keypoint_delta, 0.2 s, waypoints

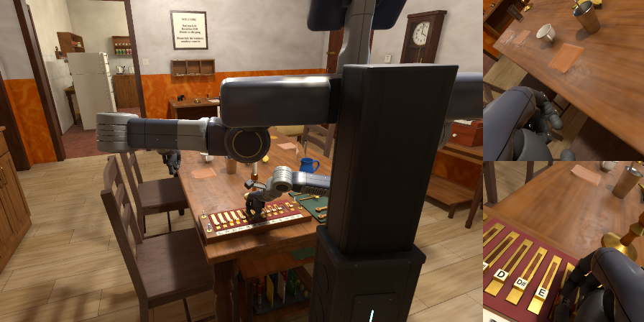R 26 579 895, -25 96 -9, -34 0 94, 2, tips 17 34 106, 19 56 108, 7 45 63, -10 43 56, -22 41 51. L -273 442 1018, 0 100 0, -8 0 -100, 14, tips 18 -26 107, 17 -67 108, 7 -44 74, -10 -40 66, -21 -39 59. Base. Camera 1375, -1 36 93, 100 1 0

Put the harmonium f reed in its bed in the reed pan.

R502502498495500511498498503t499504497i502489493m500500500r500500500l500500500 L500500500501500504500500495t500500500i501500500m500500500r500500500l500500500 B500500500
